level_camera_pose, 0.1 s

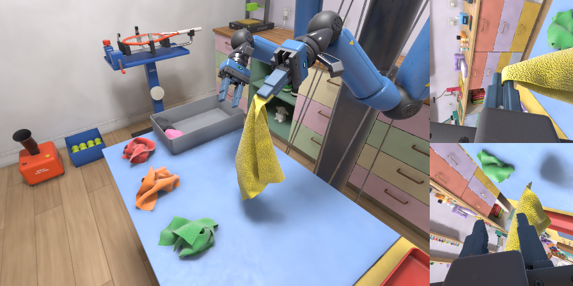R 33 351 665, -23 58 -78, 82 54 16, 38. L 103 237 473, -68 46 -58, 34 89 30, 2. Base. Camera 607, -2 62 79, 100 3 0
R508588416477558422582554516038 L526559368432546442534589530002 B500500500

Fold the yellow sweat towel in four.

R509591414485553417588546514038 L525559369433545441534589530000
